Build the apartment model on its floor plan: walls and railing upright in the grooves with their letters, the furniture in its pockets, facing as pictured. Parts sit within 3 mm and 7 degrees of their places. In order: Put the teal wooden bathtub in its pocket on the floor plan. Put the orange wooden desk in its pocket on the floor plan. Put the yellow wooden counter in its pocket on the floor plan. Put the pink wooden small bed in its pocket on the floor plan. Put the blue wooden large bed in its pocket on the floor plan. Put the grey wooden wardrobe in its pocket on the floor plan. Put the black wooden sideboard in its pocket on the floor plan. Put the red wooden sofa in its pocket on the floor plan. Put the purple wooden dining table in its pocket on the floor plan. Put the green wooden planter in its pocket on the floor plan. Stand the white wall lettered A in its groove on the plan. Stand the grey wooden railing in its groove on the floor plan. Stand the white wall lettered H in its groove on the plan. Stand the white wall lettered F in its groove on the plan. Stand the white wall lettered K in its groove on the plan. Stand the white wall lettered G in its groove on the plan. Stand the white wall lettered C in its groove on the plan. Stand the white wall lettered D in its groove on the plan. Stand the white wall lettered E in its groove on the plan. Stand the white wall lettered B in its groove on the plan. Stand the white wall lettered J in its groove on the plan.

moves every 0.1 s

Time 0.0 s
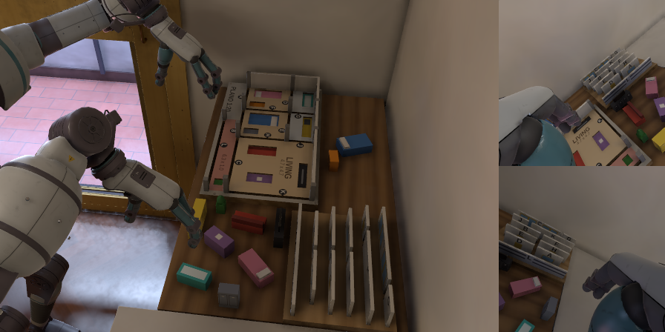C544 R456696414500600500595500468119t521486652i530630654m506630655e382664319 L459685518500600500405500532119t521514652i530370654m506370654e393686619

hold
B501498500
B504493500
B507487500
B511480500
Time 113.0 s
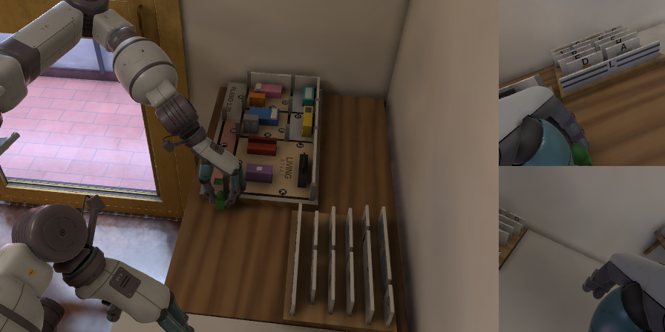C544 R458696359501600499593499463119t521486652i530630654m506630655e376665269 L481748482497597475401500512019t521460652i529422654m505421654e384670585

L499454509499500499500
L498455517497500498500e471500509
L496466530495500497500e458502510
L494480540494500496500e451502509
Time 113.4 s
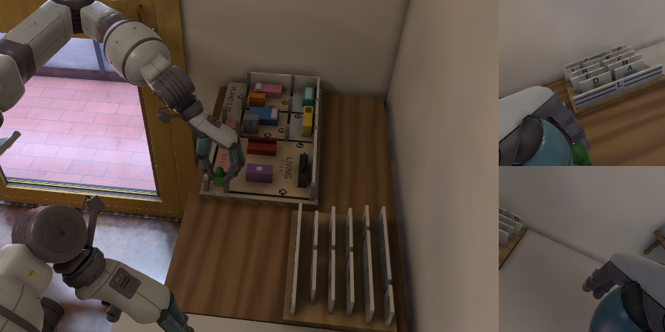C544 R458696358501600500593499463119t521486652i530630654m506630655e376665269 L480731488500596472401503512019t521460652i529422654m505421654e373670588

L494498543494500496500e450500509
L494513538494500496500
L496529527496500497500
L497539517497500498500
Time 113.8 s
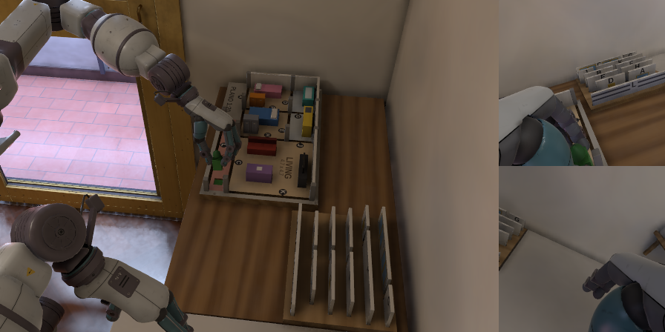C544 R457696359501600499593499463119t521486652i530630654m506630655e376665269 L478734503505594465401510511019t521460652i529422654m505421654e356669591

L499536507e500502500
L500526503
L500513500
hold
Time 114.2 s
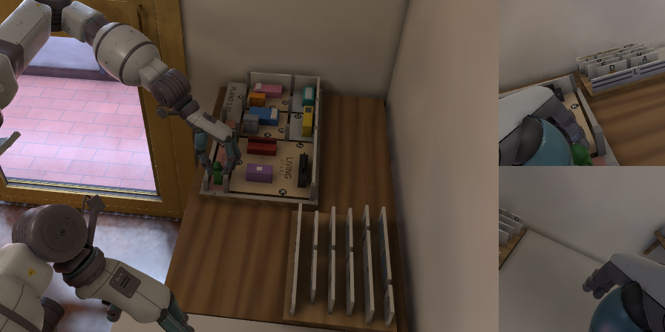C544 R458696359501600499593499463119t521486652i530630654m506630655e376665269 L477746505506593464401510511019t521460652i529422654m505421654e357670591

hold
hold
hold
L500502500
L499504500500499499500
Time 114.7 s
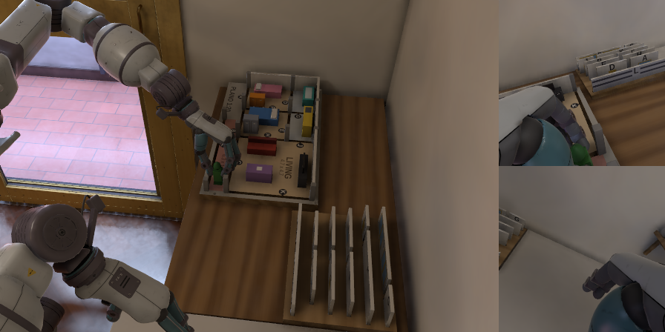C544 R458696359501600499593499463119t521486652i530630654m506630655e376665269 L477746505506593464401511511019t521460652i529422654m505421654e357670591

L498505500500499498500
L498506499t501483495m501507497
L499506499500500499500
L500505500
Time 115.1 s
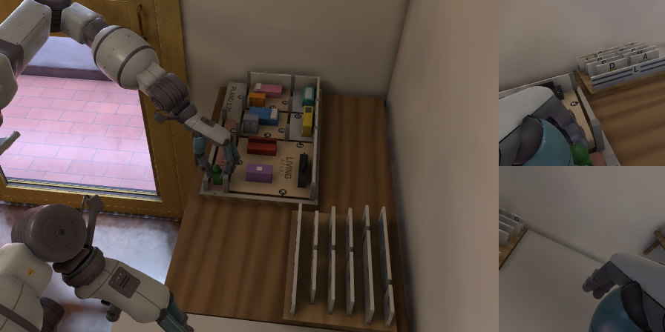C544 R458696359501600499593499463119t521486652i530630654m506630655e376665269 L477748504508593464401513511019t521461652i529422654m506421654e357670591

L500503501
L498501502
L498501502
L499501501503500501500
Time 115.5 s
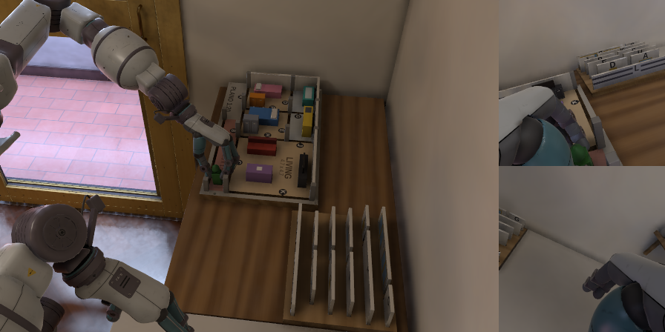C544 R458696359501600499593499463119t521486652i530630654m506630655e376665269 L477749505508593464401513511019t521461652i529422654m506421654e356670591

L501502499507500505500
L503503496509500507500
L504503496508500507500
L503503497506500504500
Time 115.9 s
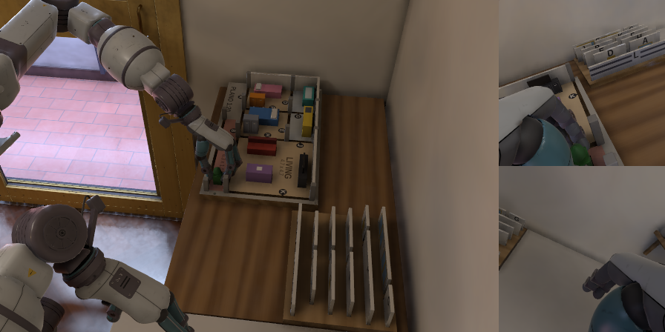C544 R458696358501600499593499463119t521486652i530630654m506630655e376665269 L477750504500597474401503511019t521461652i529422654m506421654e362670590

hold
hold
hold
hold
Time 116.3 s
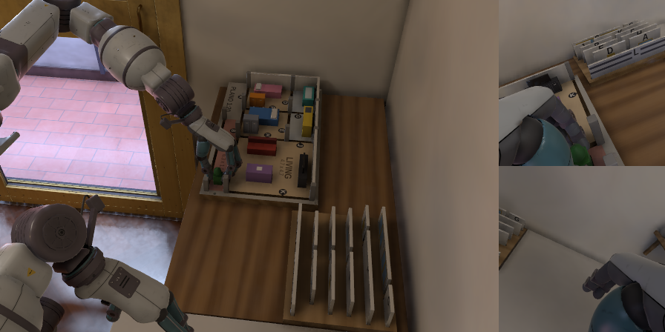C544 R458696359501600499593499463119t521486652i530630654m506630655e376665269 L478750504500597476401503511019t521461652i529422654m506421654e364670590

L500501499t500486496i500510497m500506498
L500502499t500495499i500504499m500502499
Lt500501500i500499500m500499500
L500501500
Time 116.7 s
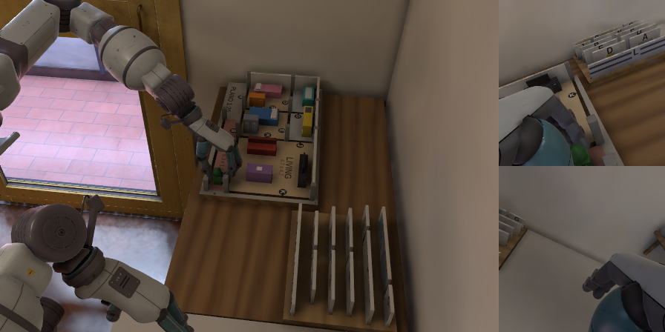C544 R458696359501600499593499463119t521486652i530630654m506630655e376665269 L478750504500597476401503511021t521462653i529421654m506420654e364669590

L500499500i500499500m500499500
L500497500t500501500i500499500m500499500
L500493500t500502500i500497500m500497500
L500488500t500508500i500493500m500494500
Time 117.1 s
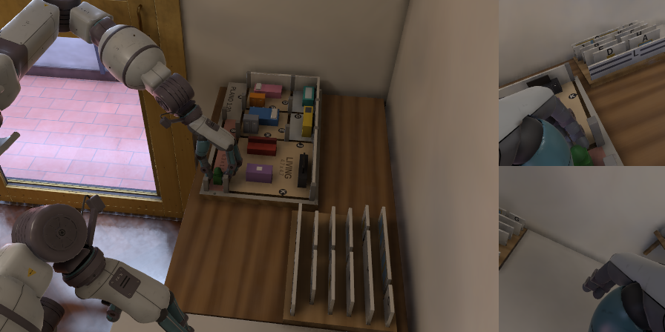C544 R458696359501600499593499463119t521486652i530630654m506630655e376665269 L478749504500597476401503511026t521464653i529418654m506418654e364669590

L500483500t500511500i500490500m500491500
L501479499t500499501i500501501m500502501e495503501
L504472495i500507500
L509465488501500499500i500511500m500510500
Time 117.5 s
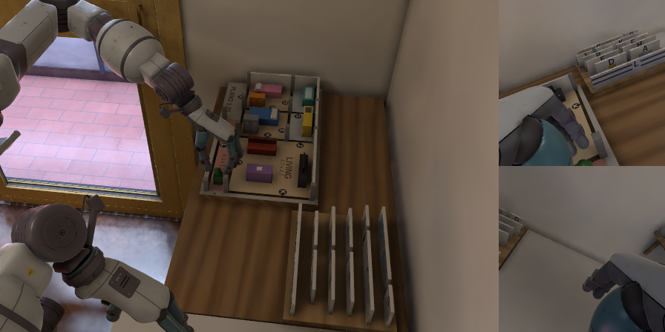C544 R458696359501600499593499463119t521486652i530630654m506630655e376665269 L478739503500597476401503511028t521466654i529418655m506418655e362670590

L517467475502500498500t500494500i500505500m500505500
L526473463503500497500t500498499i501500500m500501499
L532483454504500496500t501492498i500503499m500502499
L534491450504499496500t500499500i500502500m500502500
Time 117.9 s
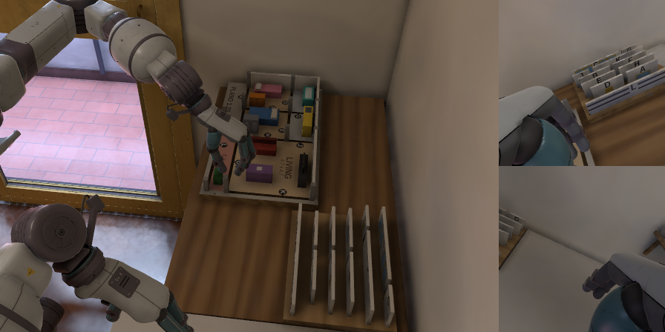C544 R458696358501600499593499463119t521486652i530630654m506630655e376665269 L489729488504598480401507511017t522460652i530422654m506422654e378669587

L534497449504499496500t500497500i500502500m500501500
L534500449504499495500t501492498i500506498m500503499
L534501450504500495500t500501500i500501500m500501500
L534502449504500495500i500499501m500500501e562499465
